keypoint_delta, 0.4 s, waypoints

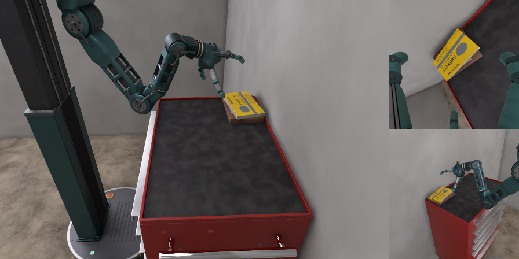R 109 423 961, 52 83 21, -77 56 -31, 148, tips 0 -99 143, 85 49 143, -85 49 143. Camera 592, 0 57 82, 100 0 0

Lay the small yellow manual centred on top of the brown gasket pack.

done
